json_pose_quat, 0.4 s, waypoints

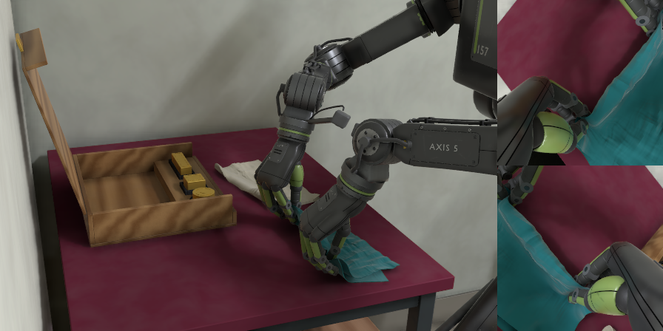R 475 -18 30, -27 -2 -96, 88 41 -25, 0, tips 16 43 126, 22 54 127, 2 48 126, -13 47 122, -28 49 110. L 465 153 31, -27 -2 -96, -92 29 25, 0, tips 17 -51 120, 25 -59 127, 4 -56 126, -12 -49 122, -28 -51 109. Base. Camera 832 965 546, -25 -89 -37, -96 26 1
{"right": {"position": [0.475, -0.018, 0.030], "rotation": [0.111, -0.537, -0.832, 0.081], "gripper": 0.000, "thumb": [0.016, 0.043, 0.126], "index": [0.022, 0.054, 0.127], "middle": [0.002, 0.048, 0.126], "ring": [-0.013, 0.047, 0.122], "little": [-0.028, 0.049, 0.110]}, "left": {"position": [0.465, 0.153, 0.031], "rotation": [0.114, 0.592, -0.794, -0.073], "gripper": 0.000, "thumb": [0.017, -0.051, 0.120], "index": [0.025, -0.059, 0.127], "middle": [0.004, -0.056, 0.126], "ring": [-0.012, -0.049, 0.122], "little": [-0.028, -0.051, 0.109]}, "base": [0.000, 0.000, 0.000]}

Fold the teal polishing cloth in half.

{"right": {"position": [0.479, -0.018, 0.026], "rotation": [0.109, -0.538, -0.832, 0.078], "gripper": 0.008, "thumb": [0.015, 0.029, 0.124], "index": [0.021, 0.064, 0.126], "middle": [0.003, 0.065, 0.127], "ring": [-0.013, 0.064, 0.123], "little": [-0.029, 0.068, 0.109]}, "left": {"position": [0.469, 0.153, 0.026], "rotation": [0.111, 0.593, -0.794, -0.071], "gripper": 0.011, "thumb": [0.015, -0.029, 0.124], "index": [0.021, -0.065, 0.125], "middle": [0.004, -0.065, 0.125], "ring": [-0.012, -0.064, 0.123], "little": [-0.028, -0.067, 0.109]}}
